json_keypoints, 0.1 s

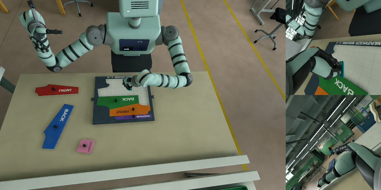R 373 -350 1267, 39 91 10, 92 -40 3, 81, tips 13 -10 103, 18 89 104, 3 89 105. L 383 -51 911, -1 1 -100, 51 86 1, 6, tips 13 -27 105, 21 -45 106, 5 -46 105. Base. Camera 852 -103 1692, -46 15 -88, 12 99 11
{"right": {"points": [325.6, -459.9, 1254.5, 326.7, -330.2, 1265.3, 419.0, -370.3, 1268.5], "thumb": [12.6, -10.3, 103.3], "index": [17.8, 89.0, 104.3], "middle": [3.4, 89.5, 105.3]}, "left": {"points": [383.5, -52.5, 1031.3, 389.3, -39.8, 911.4, 376.1, -62.2, 911.2], "thumb": [13.0, -26.9, 104.5], "index": [20.8, -45.3, 105.8], "middle": [5.5, -45.8, 105.2]}, "base": [0.0, 0.0, 0.000]}

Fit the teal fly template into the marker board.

{"right": {"points": [325.4, -459.7, 1254.6, 326.5, -330.0, 1265.4, 418.7, -370.0, 1268.7]}, "left": {"points": [349.3, -103.1, 1029.9, 355.2, -95.6, 909.9, 341.6, -110.3, 910.0], "thumb": [14.8, -37.8, 101.5], "index": [18.6, -37.7, 102.9], "middle": [5.0, -42.7, 103.9]}, "base": [0.0, -0.1, 0.000]}
